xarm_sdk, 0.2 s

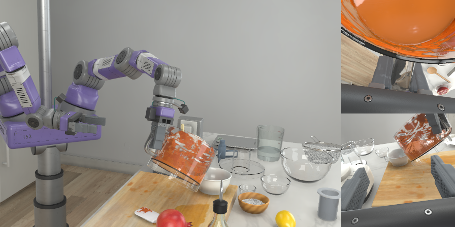R 425 70 254, 60 79 -5, 80 -61 0, 94. L 673 173 244, 17 -24 -96, 98 -4 18, 19. Camera 1905 -461 696, -85 47 -24, 48 88 4
right.set_servo_cartesian([425.1, 70.1, 254.5, -178.1, -87.0, 50.8])
right.set_gripper_position(850)
left.set_servo_cartesian([673.1, 172.9, 244.2, 169.3, 13.4, 85.2])
left.set_gripper_position(174)

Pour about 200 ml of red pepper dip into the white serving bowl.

right.set_servo_cartesian([424.4, 69.8, 254.7, -178.5, -87.1, 51.3])
left.set_servo_cartesian([672.7, 173.5, 247.8, 169.1, 11.9, 85.2])
left.set_gripper_position(0)
